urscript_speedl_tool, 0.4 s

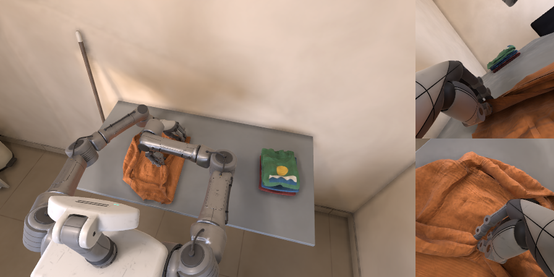R -211 1071 685, 51 85 -14, -82 53 22, 0, tips 19 51 131, 32 58 135, 5 59 135, -11 54 131. L -128 1073 834, 58 81 -11, -80 59 15, 0, tips 18 -48 132, 27 -62 136, 7 -62 136, -11 -55 131. Base. Camera 1104, 1 79 62, 100 -1 0

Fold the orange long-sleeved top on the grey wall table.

speedl(in_tool([-0.002, 0.016, -0.003, -0.25, 0.01, -0.01]), a=5) # right
rq_move(247) # right
set_thumb([-0.012, -0.092, 0.043]) # right
set_index([0.008, 0.050, 0.021]) # right
set_middle([0.002, 0.030, 0.013]) # right
set_ring([0.000, 0.017, 0.000]) # right
speedl(in_tool([0.000, 0.017, -0.006, -0.35, 0.00, 0.00]), a=5) # left
rq_move(243) # left
set_thumb([-0.013, 0.090, 0.041]) # left
set_index([0.009, -0.053, 0.023]) # left
set_middle([0.001, -0.027, 0.011]) # left
set_ring([0.000, -0.018, 0.000]) # left
set_base([0.000, 0.000, 0.000])
